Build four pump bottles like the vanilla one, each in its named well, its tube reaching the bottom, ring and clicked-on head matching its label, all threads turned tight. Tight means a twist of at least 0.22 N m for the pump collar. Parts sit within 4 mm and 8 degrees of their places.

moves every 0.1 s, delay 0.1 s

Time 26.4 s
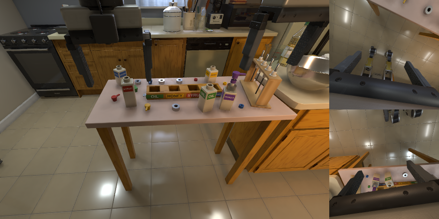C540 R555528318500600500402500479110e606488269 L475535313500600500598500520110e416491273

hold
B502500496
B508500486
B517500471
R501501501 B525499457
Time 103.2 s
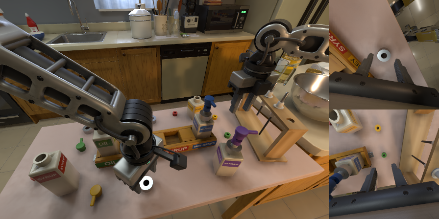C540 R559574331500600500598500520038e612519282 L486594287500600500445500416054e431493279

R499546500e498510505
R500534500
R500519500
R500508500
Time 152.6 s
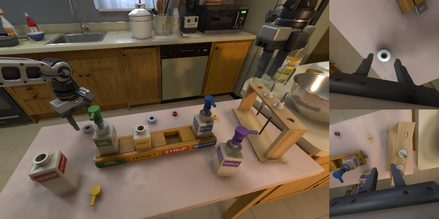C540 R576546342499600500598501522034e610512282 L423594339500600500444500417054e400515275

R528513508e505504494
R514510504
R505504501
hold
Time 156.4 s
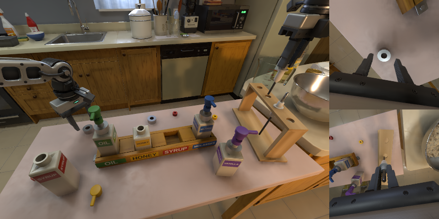C540 R587539345500600501598500522015e610509281 L423595339500600500444500417054e400515275

R452486488
R449488487
R449490486e485486509
R449492486e483484509
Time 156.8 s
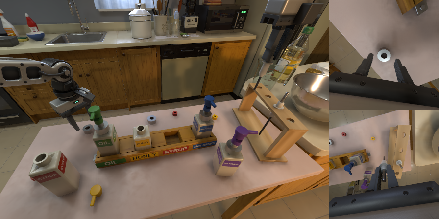C540 R568532340500600501598500522015e605505285 L423595339500600500444500417054e400515275

R449492487
R448494487
R448496487
R448497486
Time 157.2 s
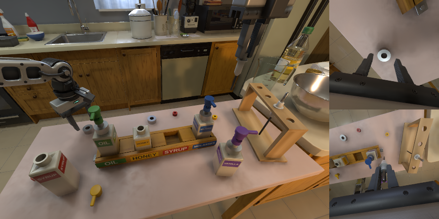C540 R546529334500600500598500522015e597499289 L423595339500600500444500417054e400515275

R448497486
R448499487e468485510
R449500487
R449502487
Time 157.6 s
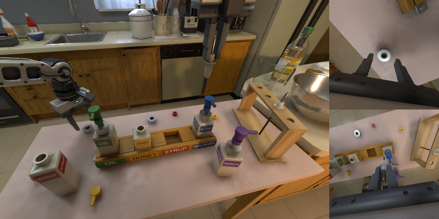C540 R524528329500600500598500522015e584493295 L423595339500600500444500417054e400515275

R448504487
R448507487
R449510486
R452516487
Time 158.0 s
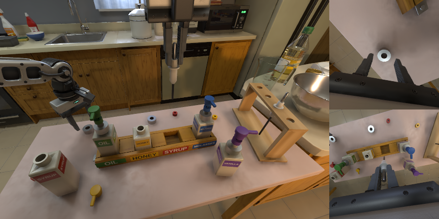C540 R501529323500600500598500522015e568489299 L423595339500600500444500417054e400515275

R455521488e464501504
R466530492e473505505
R478535495
R491532498
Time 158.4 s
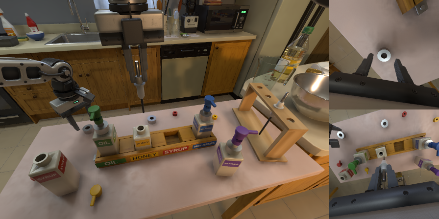C540 R483539318500600500598500522015e553490301 L423595339500600500444500417054e400515275

R498523499
R500512500
hold
hold
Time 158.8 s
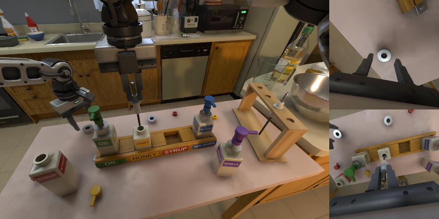C540 R480549317500600500598500522015e551494303 L423595339500600500444500417054e400516275

hold
hold
hold
R501500500
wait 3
R500508501
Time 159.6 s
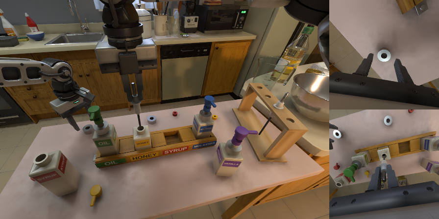C540 R480549317500600500598500522015e551494303 L423595339500600500444500417054e400516275

R500517501 L500501500
R500527500 L501509500
R501533500 L501516500
R500531500 L500520500
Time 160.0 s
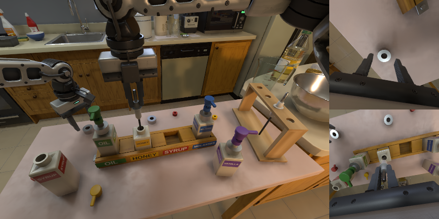C540 R480556318500600500598500522015e551496305 L423596339500600500444501417054e400516275

R500525500 L500518501
R500522500 L500512500
R500521500 L500505500500500500477
R500519500
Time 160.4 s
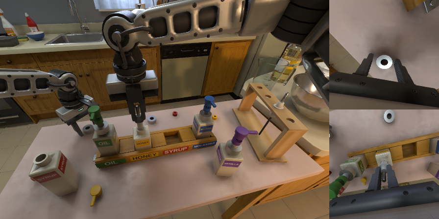C540 R480568318500600500598500522015e551501307 L423603339500600500444500417054e401520276

R500516500 L500499500
R500509500
hold
R500500499 L500499500500500500491
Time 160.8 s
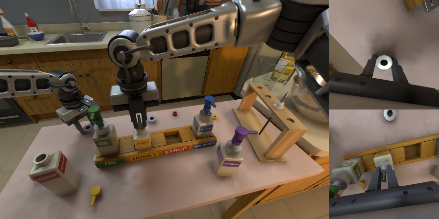C540 R480574318500600500598500522015e550504308 L423603339500600500444500417037e401520276

hold
L500500500
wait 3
R500500501500500500515
hold
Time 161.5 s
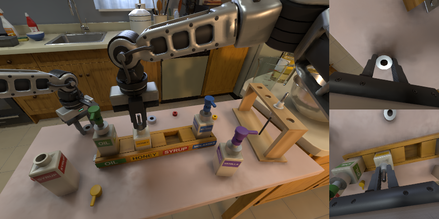C540 R480574317500600500598500522015e550504308 L423603339500600500444500417037e401520276

R500500500
hold
R500498499 L500498500
R500489500 L500490500
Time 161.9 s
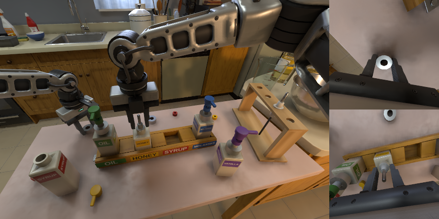C540 R480574318500600500598500522030e550504309 L423603339500600500444500417037e401520276

R500478500 L500480500
R501466500 L500466500
R504460502 L502455499
R516466509e515485492 L508450497500498500500
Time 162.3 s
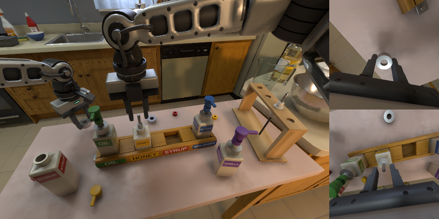C540 R481563318500600500598500522030e551501307 L423592339500600500444500417037e400516275

R530478516500500500508 L515451495499496500500
R541491522 L522454492499494500500
R547502525 L528456490500493500500e510472495
R549510526 L532460488500492500500
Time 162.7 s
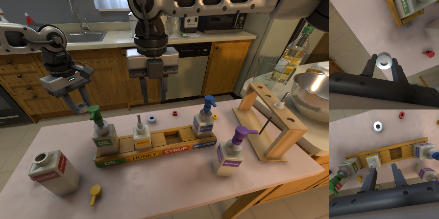C540 R494555325500600500598500522038e562497305 L430571336500600500450500413037e401505272

R549514526 L536463487500491500500
R548518525 L538467486499490500500
R546519525 L540469485499490500500
R546521525 L542472484500489500500
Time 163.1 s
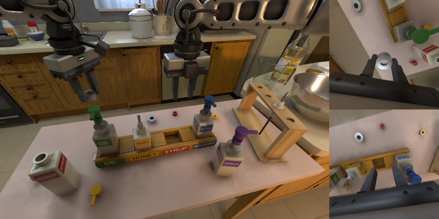C540 R515562336500600500598500522038e578503303 L446556331500600500462500407037e406494270

R545523524e523513494 L543474484500489500500
R544526523 L545479483500488500500
R543528523 L546485483500488499500
R542531523 L545497484500488499500
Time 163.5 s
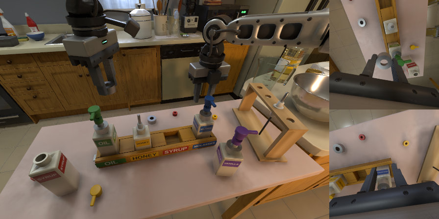C540 R535572346500600500598500522038e589509300 L465546323500600500479500402037e416486269

R539533522 L541508486499489500500
R534537519 L529523490500493500500
R529538516 L516533494500496500500
R518533510 L506531497
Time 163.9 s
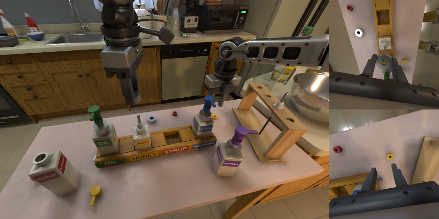C540 R551587355500600500598500522038e594517299 L479552318499600500492500400037e425484271

R509524505 L502523499
R503512501 L500512500
L499504500
R499500500
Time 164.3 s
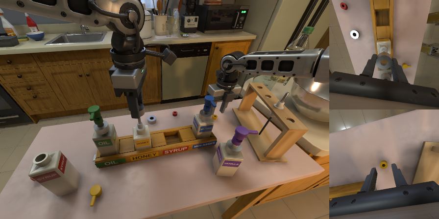C540 R555596357500600500598500522038e595522300 L481560317500600500493500400037e426487274

hold
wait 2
R500507500 L501508500e502500500
R500514500 L501517500
R500517500e496502503 L501525500
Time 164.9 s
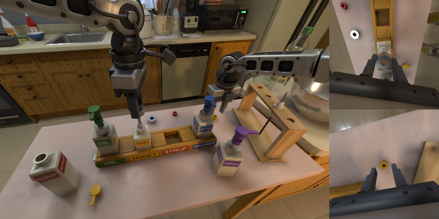C540 R554597357500600501598500522038e595523300 L481561317500600500493500400037e426487274

R500515500e496501503 L500527500
R500509500e497503503 L500524500
R500505500499500500480e499505501 L500520500
Re499502501 L500516500
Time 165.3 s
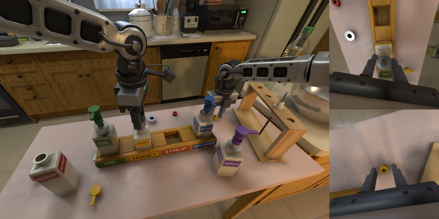C540 R555603357500600500598500522038e593524301 L481572317500600500493500400037e427490277

R500499499 L500514500
R500499500500500500497 L500508500
R500499500
hold
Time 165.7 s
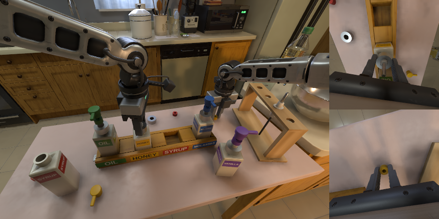C540 R554603357500600500598500522020e593525301 L481577317500600500493500400037e428493278

hold
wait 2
L500501500500523500500
L500501500500546500500
L500501500500555500500
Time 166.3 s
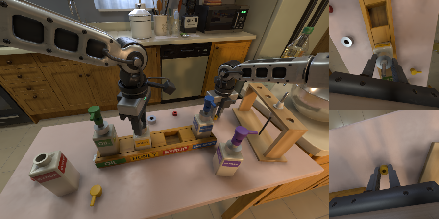C540 R554603357500600500598500522020e593525301 L481577318500600500471500404037e427494279

L500501500500556500500
L500501500500557500500
L500501500500557500500
L500501500500557500500
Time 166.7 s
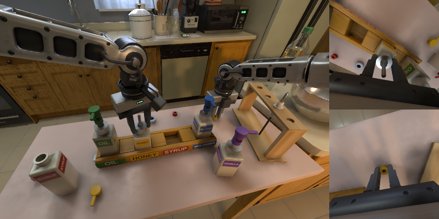C540 R554603357500600500598500522020e593525301 L481577318500600500410500456037e423499281

L500501500500557500500
L500501500500557500500
L500501500500556500500e496509502
L500501500500556500500
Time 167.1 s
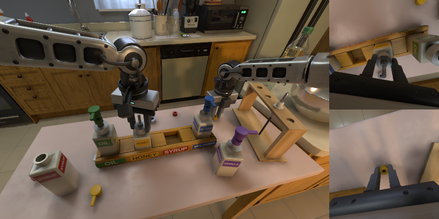C540 R554603357500600500598500522020e593525301 L481578317500600500407500537037e420505282

L500501500500557500500
L500501500500557500500
L500501500500557500500
L500501500500557500500e498507501
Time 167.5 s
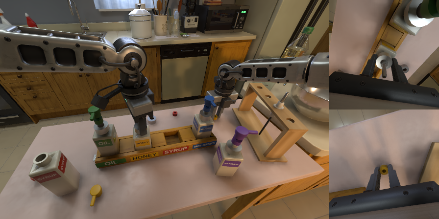C540 R554603357500600500598500522020e593525301 L481578317500600500464500593037e419509283

L500501500500557500500
L500501500500556500500
L500501500500556500500
L500501500500557500500
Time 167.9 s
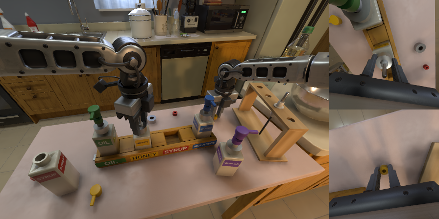C540 R554603357500600500598500522020e593525301 L481577318500600500545500590037e418512283

L500501500500557500500
L500501500500557500500e499505501
L500501500500557500500
L500501500500557500500
